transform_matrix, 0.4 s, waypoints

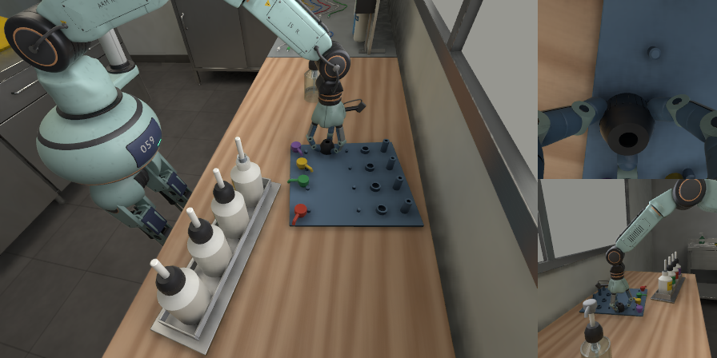R 622 119 26, 3 -6 -100, -16 -99 5, 37, tips 0 -27 146, 23 14 146, -23 13 146. Base. Camera 642 -504 556, -23 64 -73, 97 23 -10
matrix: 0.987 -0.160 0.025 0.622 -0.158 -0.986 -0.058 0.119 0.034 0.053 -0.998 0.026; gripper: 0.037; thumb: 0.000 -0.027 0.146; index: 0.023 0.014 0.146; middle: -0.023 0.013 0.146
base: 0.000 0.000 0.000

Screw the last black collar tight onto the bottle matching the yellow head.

matrix: 0.997 -0.075 0.018 0.614 -0.074 -0.996 -0.054 0.107 0.022 0.052 -0.998 0.059; gripper: 0.022; thumb: 0.000 -0.018 0.143; index: 0.012 0.007 0.141; middle: -0.011 0.007 0.141
